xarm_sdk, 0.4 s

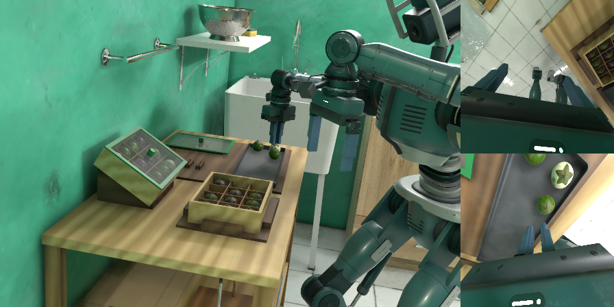R 219 -454 850, 0 1 -100, -98 -19 0, 14. L 476 223 1030, 0 0 -100, 0 -100 0, 110. Base. Camera 1053 1034 1318, -39 -87 -30, -92 38 9
right.set_servo_cartesian([218.6, -454.3, 850.2, 180.0, 0.4, -79.1])
right.set_gripper_position(108)
left.set_servo_cartesian([476.1, 222.9, 1030.4, 180.0, 0.0, 0.0])
left.set_gripper_position(850)
base.move(0.0, 0.0, 0.0)

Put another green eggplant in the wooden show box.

right.set_servo_cartesian([197.4, -486.0, 849.3, 179.6, 0.1, -79.2])
left.set_servo_cartesian([476.2, 223.0, 1030.1, 180.0, 0.0, 0.0])
